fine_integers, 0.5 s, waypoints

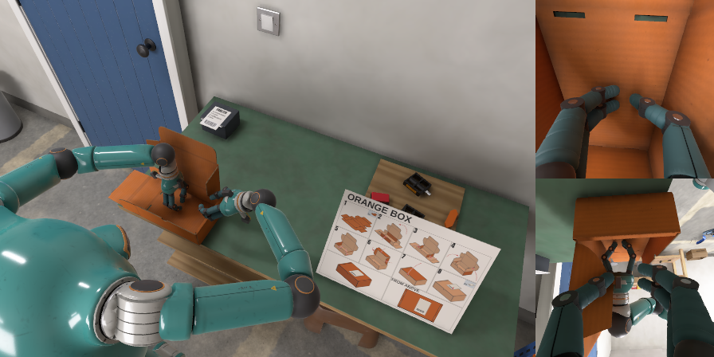R 453 -97 141, 2 82 -58, -100 2 1, 32, tips 0 -24 145, 12 26 146, -12 26 146. L 472 53 20, -5 -9 -100, 100 -3 -5, 13, tips 0 15 144, 12 -15 146, -12 -15 146. Base. Camera -98 -562 1161, 56 27 -79, 44 -90 1
45289,-9651,14123,-16224,16642,8473,3245,0,-2376,14492,1152,2582,14646,-1152,2576,14613,47212,5344,1980,22352,21646,-1488,1295,0,1527,14438,1151,-1505,14621,-1152,-1451,14639,0,0,0

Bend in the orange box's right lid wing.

46716,-15848,14079,-16235,16635,8504,3589,0,-2661,14563,1152,2591,14641,-1151,2515,14632,47158,5536,1168,22398,21725,-1611,0,0,848,14252,1151,-865,14380,-1152,-889,14458,-12,-11,1
